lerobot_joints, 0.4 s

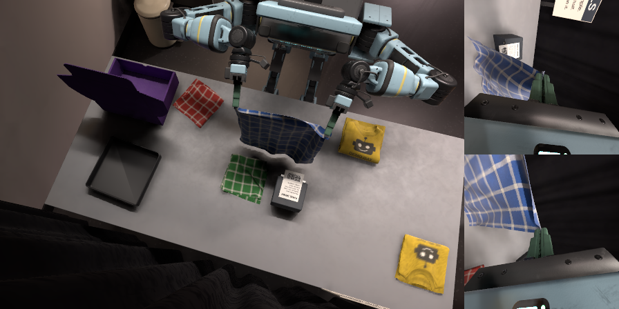R joints 150 45 -77 119 -117 82 -24, 564 -160 1156, 88 13 -45, 45 7 89, 1. L joints 144 47 -77 124 58 -82 -19, 565 159 1114, 88 -14 -46, 45 -5 89, 3. Torso joints 296. Base. Camera 1026 4 2142, -28 -12 -95, -28 96 -4
{"right_j1.pos": 149.6, "right_j2.pos": 45.5, "right_j3.pos": -77.0, "right_j4.pos": 119.1, "right_j5.pos": -116.6, "right_j6.pos": 82.4, "right_j7.pos": -23.8, "right_grip.pos": 1, "left_j1.pos": 144.1, "left_j2.pos": 47.0, "left_j3.pos": -77.3, "left_j4.pos": 123.7, "left_j5.pos": 58.1, "left_j6.pos": -81.8, "left_j7.pos": -19.5, "left_grip.pos": 2, "t1.pos": 295.6, "forward.pos": 0.0, "left.pos": 0.0, "turn_left.pos": 0.0}

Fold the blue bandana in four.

{"right_j1.pos": 150.7, "right_j2.pos": 44.5, "right_j3.pos": -76.9, "right_j4.pos": 122.9, "right_j5.pos": -108.4, "right_j6.pos": 90.3, "right_j7.pos": -18.2, "right_grip.pos": 0, "left_j1.pos": 145.7, "left_j2.pos": 46.4, "left_j3.pos": -78.1, "left_j4.pos": 127.8, "left_j5.pos": 66.5, "left_j6.pos": -89.3, "left_j7.pos": -14.2, "left_grip.pos": 5, "t1.pos": 295.8, "forward.pos": 0.0, "left.pos": 0.1, "turn_left.pos": 0.0}
